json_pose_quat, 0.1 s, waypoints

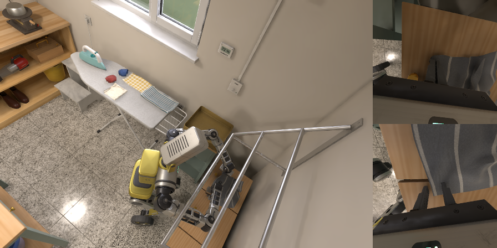R 433 -29 630, 1 0 -100, 96 -29 1, 32. L 545 176 647, 12 15 -98, 84 -54 2, 2. Base. Camera -4 -518 2195, 9 59 -80, 98 8 18
{"right": {"position": [0.433, -0.029, 0.630], "rotation": [0.005, 0.803, 0.596, 0.005], "gripper": 0.032}, "left": {"position": [0.545, 0.176, 0.647], "rotation": [0.039, -0.874, -0.476, -0.089], "gripper": 0.002}, "base": [0.000, 0.000, 0.000]}

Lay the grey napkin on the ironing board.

{"right": {"position": [0.433, -0.031, 0.625], "rotation": [0.006, 0.804, 0.595, 0.006], "gripper": 0.027}, "left": {"rotation": [0.037, -0.873, -0.478, -0.090], "gripper": 0.000}}
